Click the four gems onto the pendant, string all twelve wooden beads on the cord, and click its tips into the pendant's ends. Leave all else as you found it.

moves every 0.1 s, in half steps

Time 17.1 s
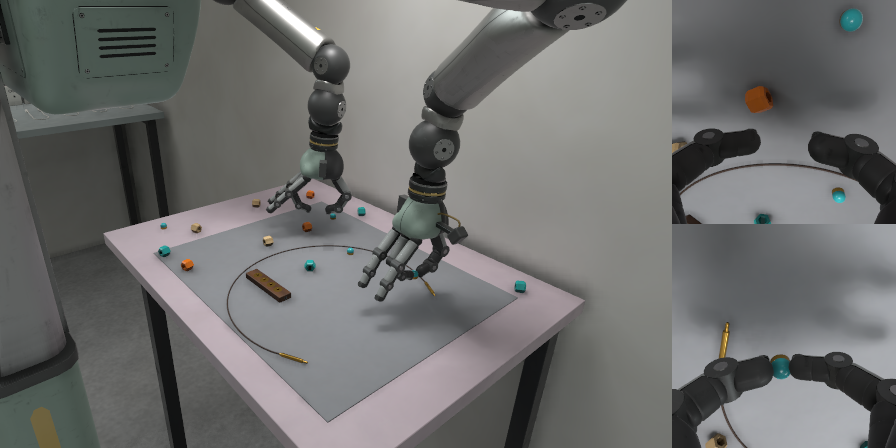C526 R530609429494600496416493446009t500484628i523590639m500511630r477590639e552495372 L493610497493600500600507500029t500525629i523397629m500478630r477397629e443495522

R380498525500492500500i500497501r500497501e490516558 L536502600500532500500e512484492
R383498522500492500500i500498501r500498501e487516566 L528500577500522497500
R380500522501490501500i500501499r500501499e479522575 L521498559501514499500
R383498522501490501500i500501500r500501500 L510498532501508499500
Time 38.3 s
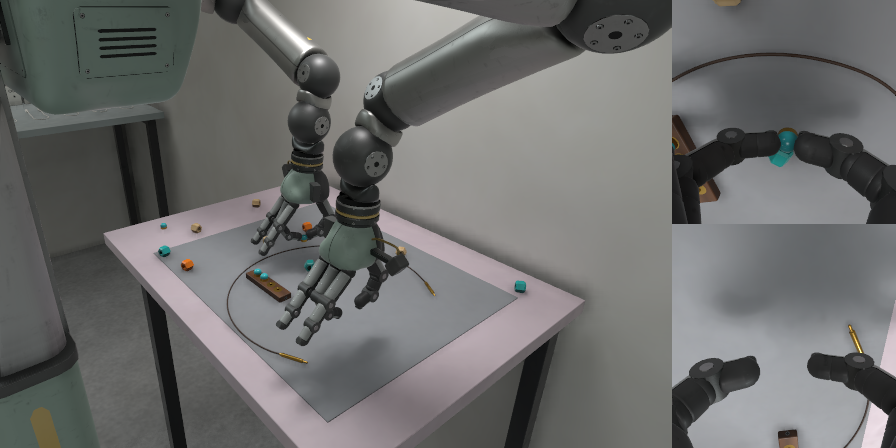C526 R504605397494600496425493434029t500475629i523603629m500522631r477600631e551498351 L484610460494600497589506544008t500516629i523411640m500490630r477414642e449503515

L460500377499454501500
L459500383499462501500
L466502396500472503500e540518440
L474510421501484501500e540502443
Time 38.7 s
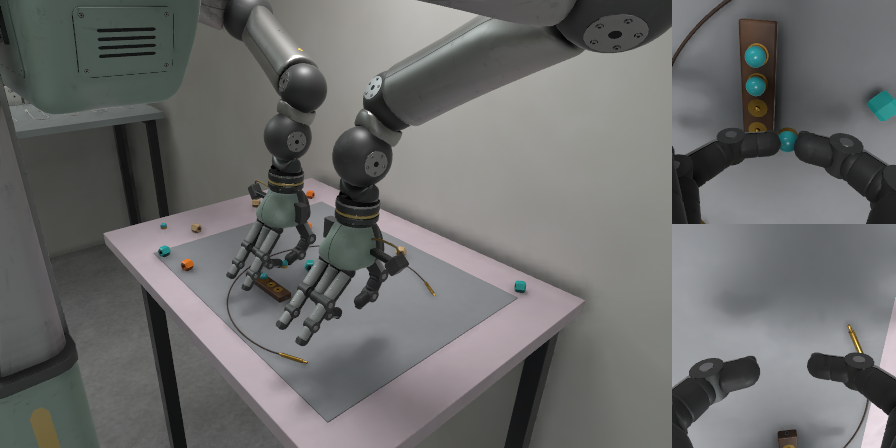C526 R504605397494600496425493434029t500475629i523603629m500522631r477600631e551498352 L477611435494600495575507565008t500516629i523411640m500490630r477414642e456511503

L480518445500494500500e526506455
L487514471
hold
L497500503
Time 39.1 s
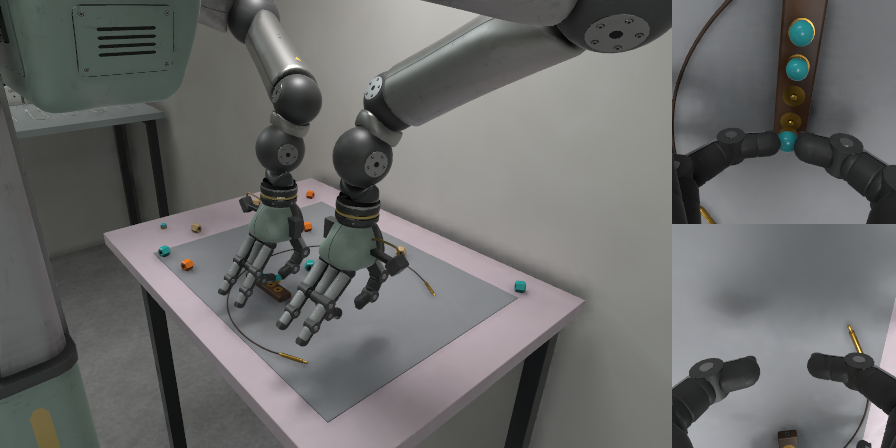C526 R504605397494600496425493434029t500475629i523603629m500522631r477600631e551497352 L475614430494600495575507566008t500516629i523411640m500490630r477414642e460512497

hold
hold
hold
R497498500
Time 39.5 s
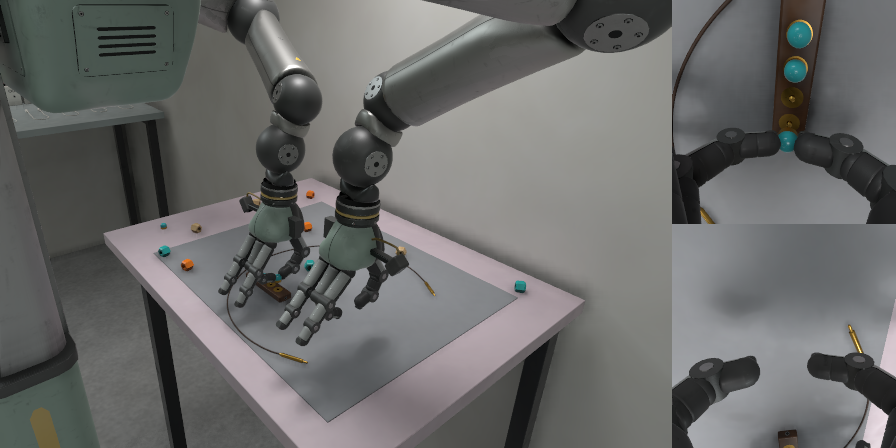C526 R504605397494600496425493434029t500475629i523603629m500522631r477600631e551497352 L475614430494600495575507566008t500516629i523411640m500490630r477414642e460512497

R497498503
hold
R499498501
hold
hold
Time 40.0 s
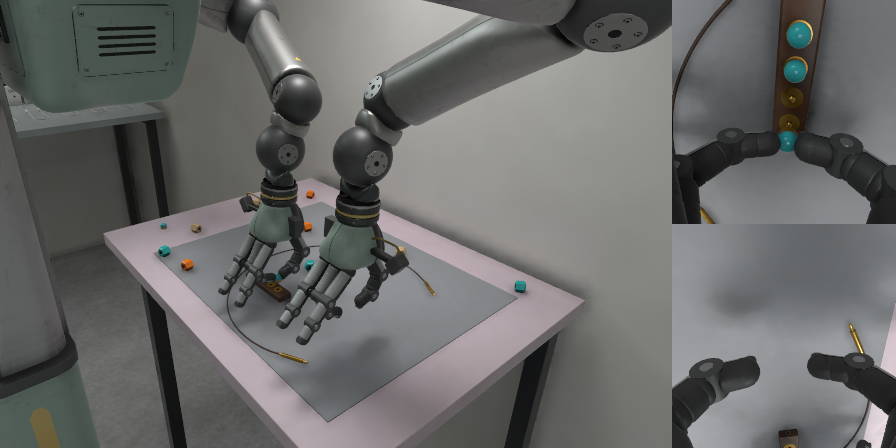C526 R504605397494600496425493434029t500475629i523603629m500522631r477600631e551497352 L475614430494600495575507566008t500516629i523411640m500490630r477414642e460512498

L499508499
L499516499
L497516497
L497512500
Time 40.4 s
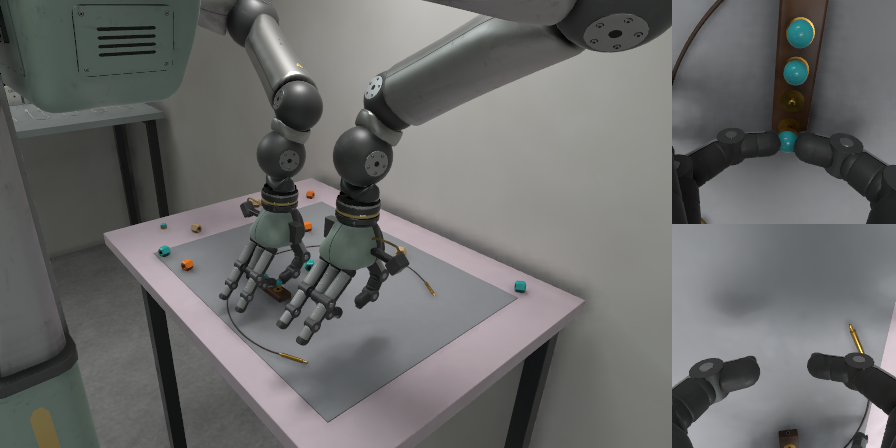C526 R504605397494600496425493434029t500475629i523603629m500522631r477600631e551497352 L475616430494600495575508566008t500516629i523411640m500490630r477414642e459513497

L497510500
L497506500
L497502500
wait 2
L497504500t500498499m500504498
Lt500500501m500501500
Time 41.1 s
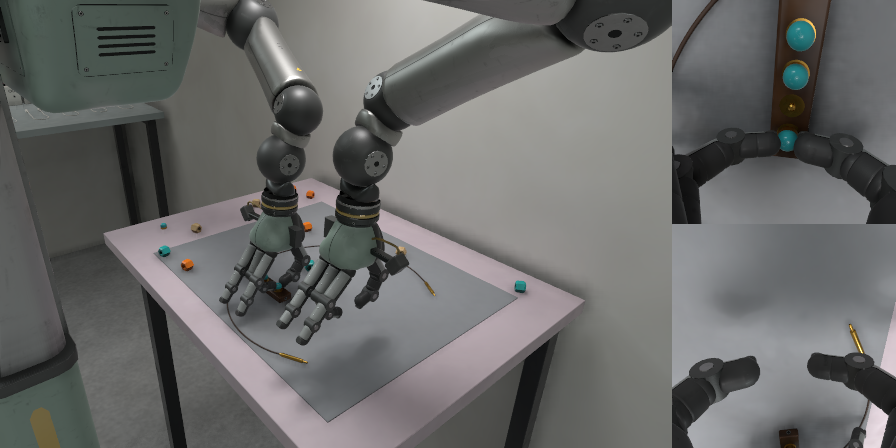C526 R504605397494600496425493434029t500475629i523603629m500522631r477600631e551497352 L475618429494600495575507566008t500515628i523411640m500490630r477414642e459514496

Lt500501500m500499500
hold
Lt500502500m500499500
Lm500498500
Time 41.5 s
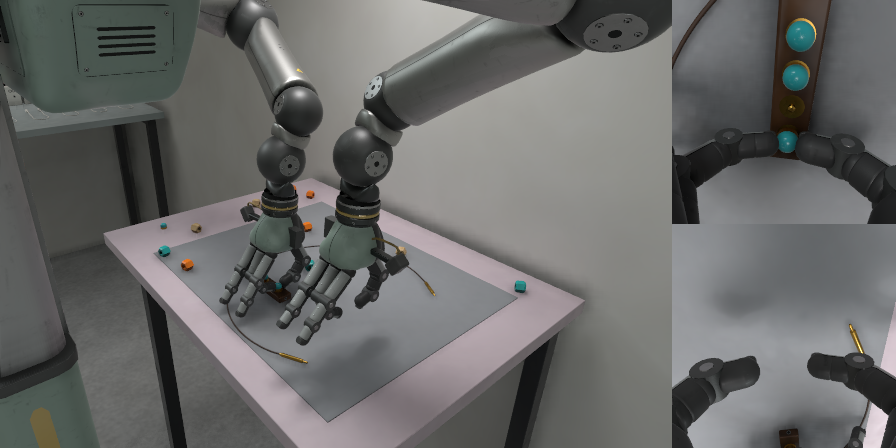C526 R504605397494600496425493434029t500475629i523603629m500522631r477600631e551497352 L475618429494600495575507566010t500517628i523411640m500489630r477414642e459514496

Lt500502500
L499498501t500502500
L499484501
L499470501t500500501i500497498m500499500r500497498
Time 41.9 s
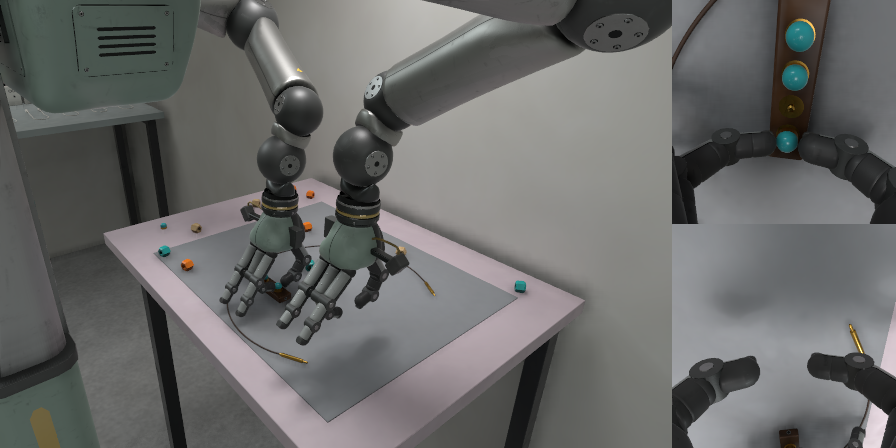C526 R504605397494600496425493434029t500475629i523603629m500522631r477600631e551497352 L475617430494600495575507566014t500519628i523411640m500487630r477414642e459514496

L496476501t500499501i500494495m500498501r500492494
L497490500t500498501i500491493r500492494
Lt500498500i500493495r500491493
Li500493495r500491493
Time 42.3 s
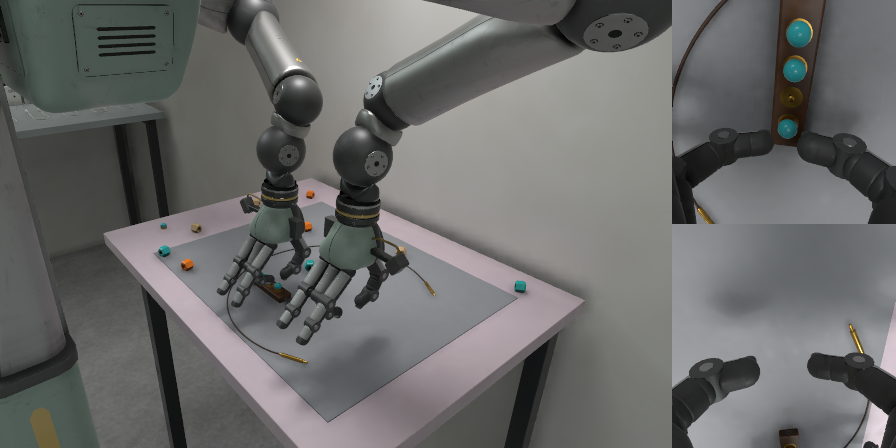C526 R504605397494600496425493434029t500475629i523603629m500522631r477600631e551497352 L476614430494600495575507566014t500517629i523406637m500486631r477405636e460512497

Li500496497r500492494
Li500496496
L496500501
Li500496497
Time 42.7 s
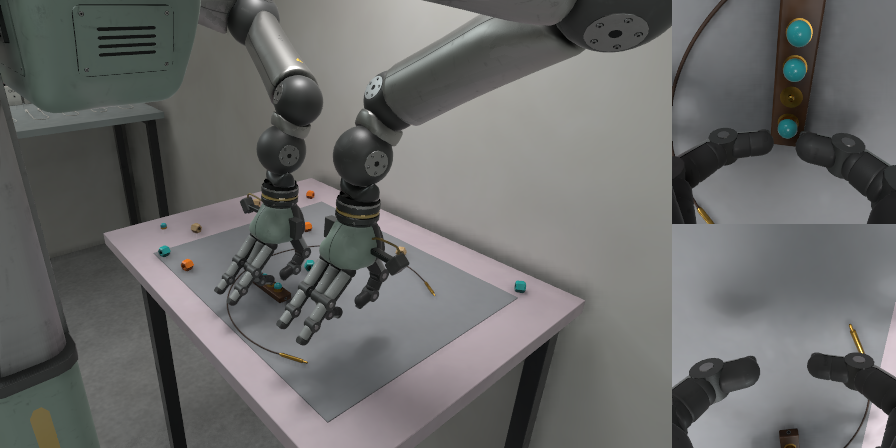C526 R504605397494600496425493434029t500475629i523603629m500522631r477600631e551497352 L475614430494600495575507566013t500517629i523403634m500486631r477398630e460512497

Li500494495r500499499
hold
hold
L497496500t500497500m500503500
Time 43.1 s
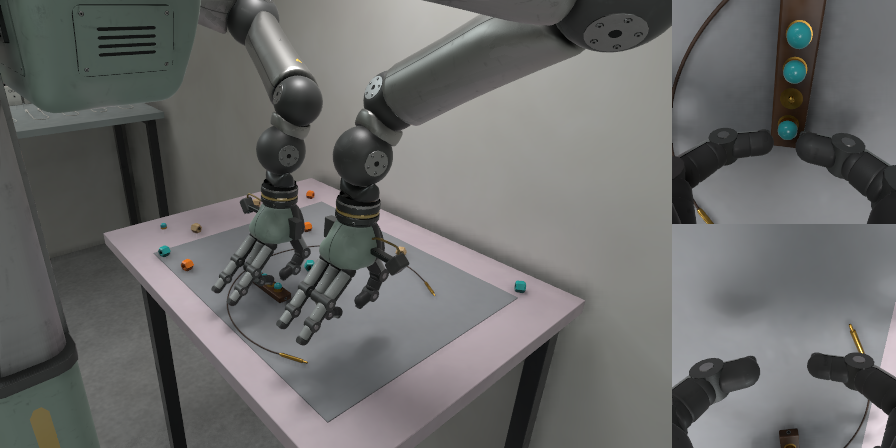C526 R504605397494600496425493434029t500475629i523603629m500522631r477600631e551497352 L475614430494600495575507566013t500517629i523398630m500486631r477399631e460512497

Lt500495500m500505500
Lm500505500
L499502501t500496500m500505500
Lt500496500m500505500
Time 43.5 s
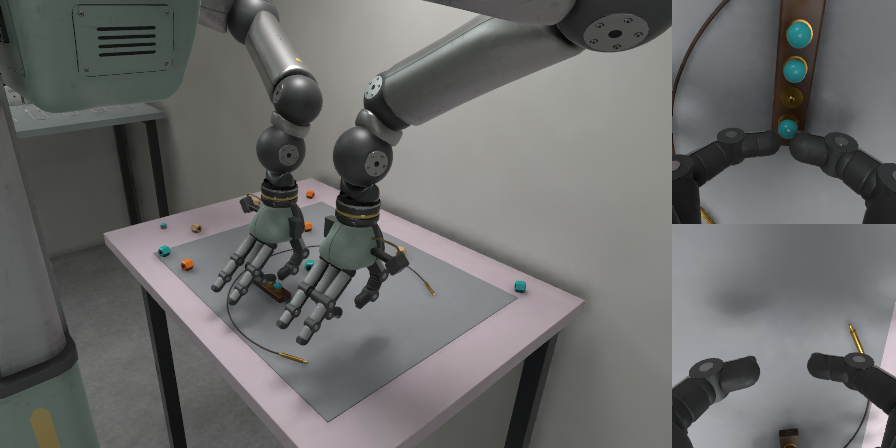C526 R504605397494600496425493434029t500475629i523603629m500522631r477600631e551497352 L475614430494600495575507566004t500512629i523398629m500491631r477399631e460512497

L497502500t500496500m500505500
L497504500t500496500
L497508500t500496500
L497516500t500498498m500505497r500499499
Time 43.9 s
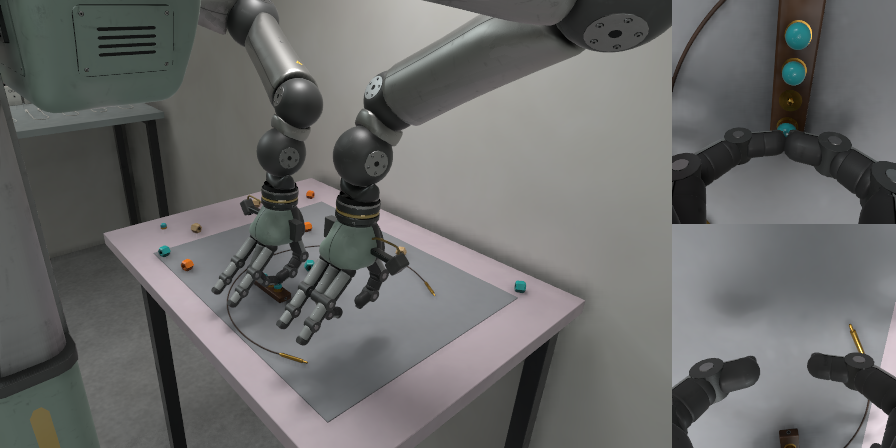C526 R504605397494600496425493434029t500475629i523603629m500522631r477600631e551497352 L475615430494600495575507566000t500509629i523398629m500494631r477399631e459513497

L497522500t500499499i500503503r500502501
L496528501t500491494i500504503m500518488r500502502
L497528503t500482488i500506505m500529476r500503503
L496528501t500478484i500506505m500534468r500504503
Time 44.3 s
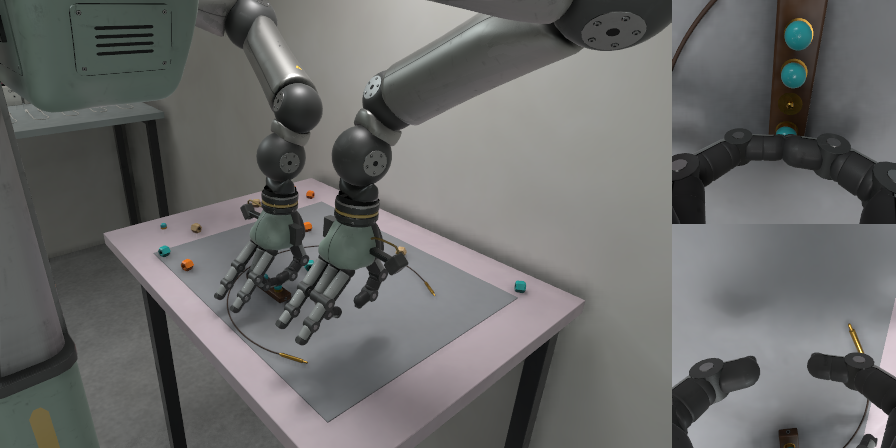C526 R504605397495600496425493434029t500475629i523603629m500522631r477600631e551497352 L476617430495600495575507566000t500507624i523402633m500495626r477403634e459514497

L496522501t500479486i500506505m500534470r500506504
L496510501i500506505m500535471r500506504
L496498501i500505504r500507504
L496498501t500479485i500504503m500534469r500507504
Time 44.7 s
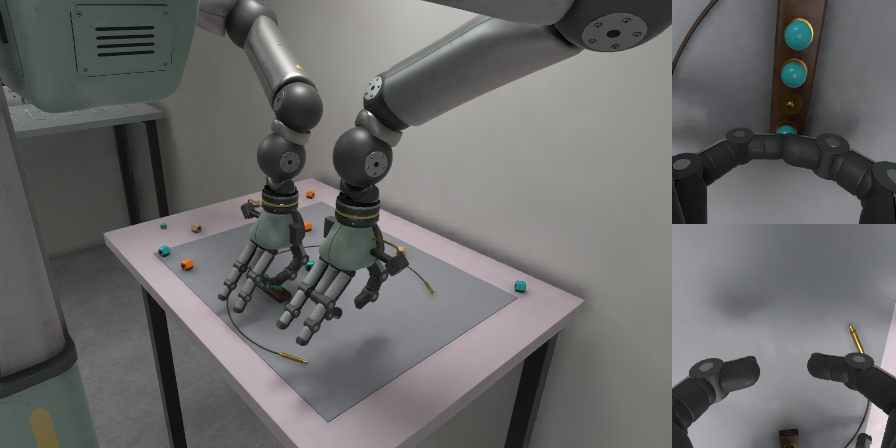C526 R504605397494600496425493434029t500475629i523603629m500522631r477600631e551497352 L476616430494600495575507566000t500507626i523408638m500496628r477410639e459514497

L496500501t500479483m500534467r500507504
Lt500478482m500534466r500507504
Lm500534465r500506503
L497500503m500533466
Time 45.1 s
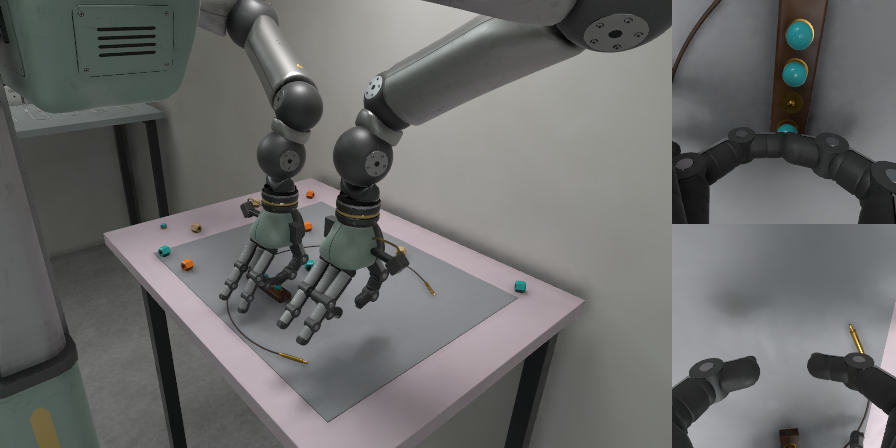C526 R504605397494600496425493434029t500475629i523603629m500522631r477600631e551497352 L476616430494600495575507566000t500507627i523411640m500496629r477418644e459514497

L497492503t500486489i500497498m500524478r500496498
L497482503t500502498i500496497m500502494r500486492
L497476500t500515502i500489492m500483501r500481487
L497478500t500517503m500481502r500484488
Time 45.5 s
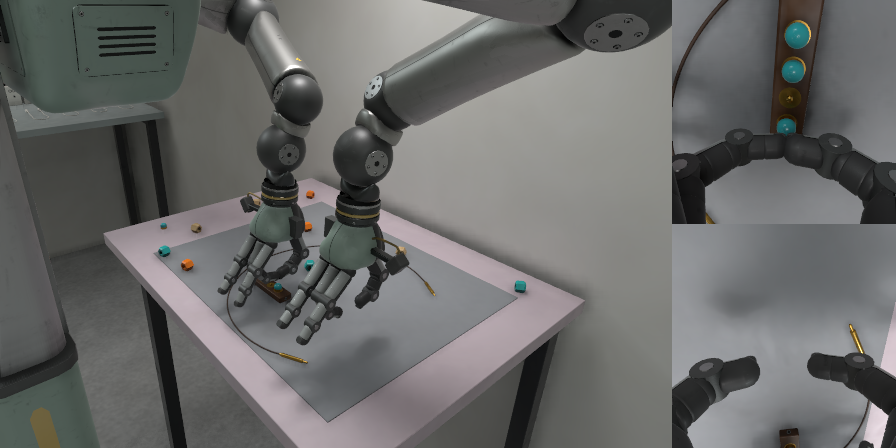C526 R504605397494600496425493434029t500475629i523603629m500522631r477600631e551497352 L475613430494600495575507566000t500510626i523407638m500493628r477408637e459512498

L497486500t500514503r500490492
Li500493494
Li500496496
Li500496496r500499499
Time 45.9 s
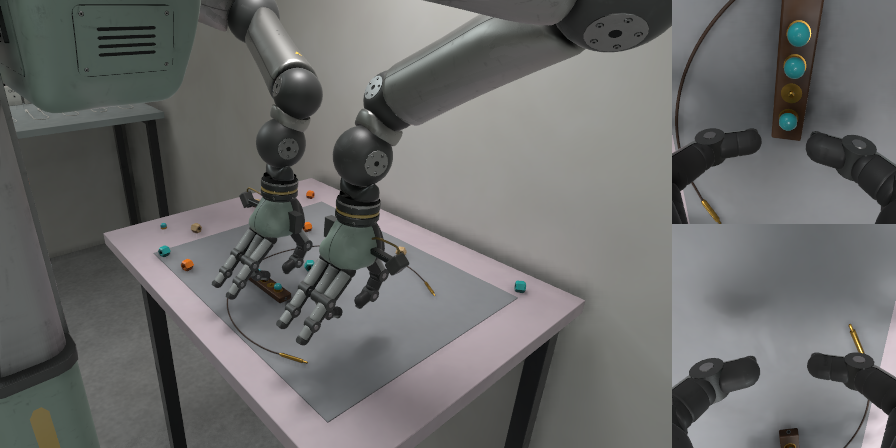C526 R504605397494600496425493434029t500475629i523603629m500522631r477600631e551497352 L475611430494600495575507566028t500524629i523399631m500478631r477398630e460511498

R500498503t500502500m500498500r500502498 L494500503i500498498
R516500521500496500500t500505500m500495500 L475498520
R536504543501486499500t500505500 L451498541
R546506558501454499500t500504500 L427498566500498500500e454490568
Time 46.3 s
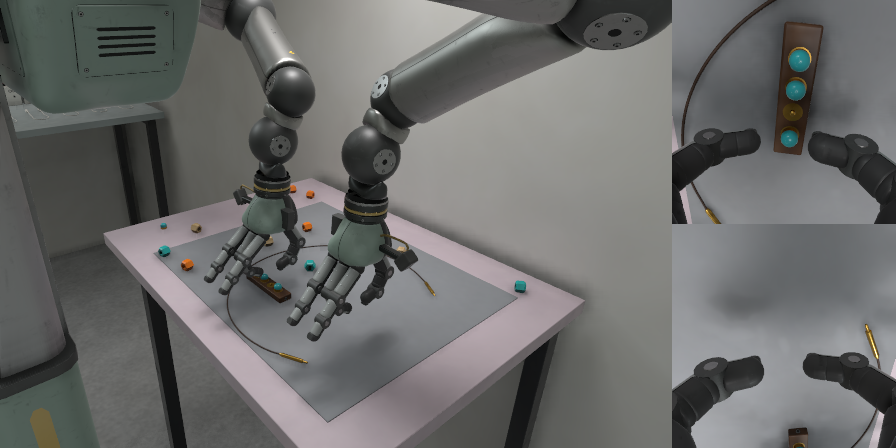C526 R509606401495600496428494431022t500479629i523603629m500519631r477600632e551497354 L471611434494600495575507566029t500525629i523397629m500478631r477398629e457511503

R549506561504424499500t500505498i500498502m500491496r500502498 L409498584500496500500e436486584
R545504556506410500500t500499500i500501500m500499500r500503497 L402496588500494500500
R539502546504408499500m500500501 L403496584500492500500
R536502540504408499500t500500501m500503502 L403496584500492500500
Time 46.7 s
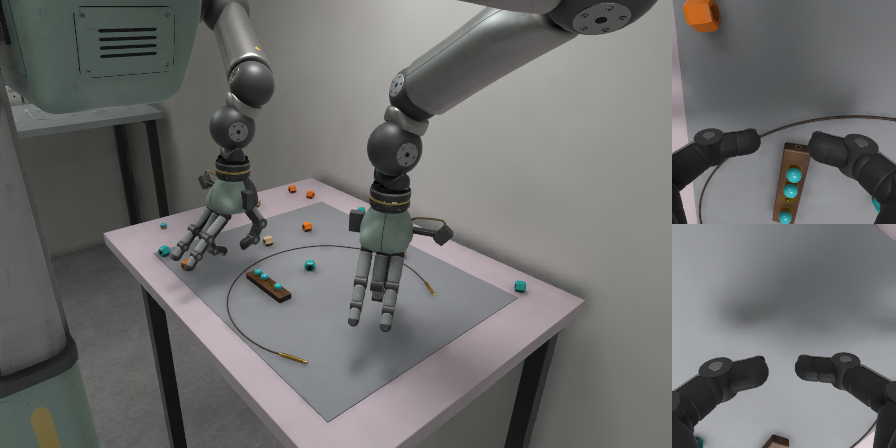C526 R519607413498600496483496402017t500480628i523603629m500515630r477599632e552495363 L451611453495600495572507569029t500525629i523397629m500477631r477397629e440508521

R535502539504408499500e501484537 L402496585500492500500
R532504539503408497500e501484540 L403496584500492500500
R532504539503406497500e499484538 L403498587500492500500e351466561
R531502537502408496500e498492531 L405498586500492500500e337462547
